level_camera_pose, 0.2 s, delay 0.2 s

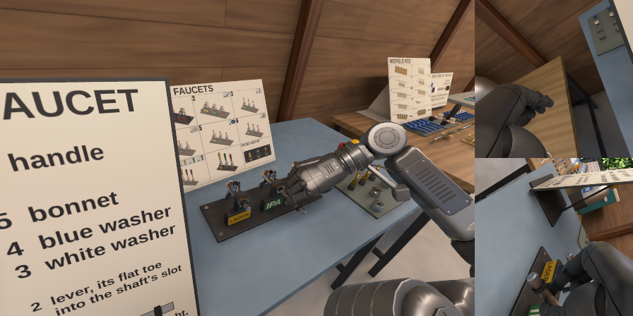R 166 347 346, -34 90 27, -82 -15 -55, 1, tips 16 35 124, 16 57 125, 7 45 63, -10 43 56, -22 42 51. L -386 202 -81, 0 100 0, 70 0 -71, 96, tips 15 12 123, 21 -106 124, 4 -106 125, -13 -107 122, -28 -104 102. Base. Head -45 29. Camera 440, 6 57 82, 100 -10 0
R542587336466590527418485445001t500500500i500500500m500500500r500500500l500500500 L403551230500600500570500429096t500500500i500500500m500500500r500500500l500500500 B500500500 E500500

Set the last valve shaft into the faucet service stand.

R540586339466590527418485445000t502515495i503486495m500499500r500499500l501499500 E501500
